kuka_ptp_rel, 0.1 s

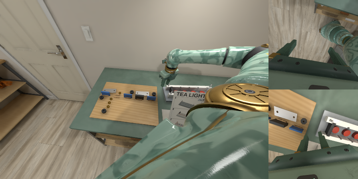R joints 69 92 -84 110 109 -86 54, 327 -495 1010, 1 0 -100, -17 -98 0, 34. L joints 108 68 -87 127 148 -124 59, 344 290 1196, 0 0 -100, -70 -72 0, 110. Torso joints 430. Base. Head -37 49. Camera 100 -47 1465, 53 -40 -75, -60 -80 0

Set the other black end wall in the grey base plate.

R: PTP_REL {A1 0.17, A2 -4.03, A3 0.80, A4 0.99, A5 -0.76, A6 -2.34, A7 -2.21}
R: GRIP(33.9)
